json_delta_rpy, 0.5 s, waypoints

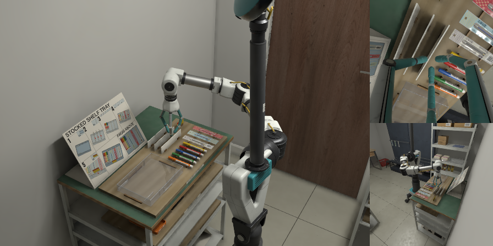R 623 -218 104, 0 0 -100, -99 -13 0, 20, tips 0 -17 200, 14 8 200, -14 8 200. Base. Camera -610 1147 1491, 52 -62 -59, -77 -64 0

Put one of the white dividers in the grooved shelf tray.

{"arm": {"position": {"x": 0.7, "y": 0.0, "z": -45.1}, "thumb": {"thumb_x": 0.0, "thumb_y": 0.1, "thumb_z": -0.7}, "index": {"index_x": -0.1, "index_y": 0.0, "index_z": 0.1}, "middle": {"middle_x": -0.2, "middle_y": 0.3, "middle_z": 0.1}}, "base": {"forward": -0.1, "left": 0.0, "turn_left": 0.0}}
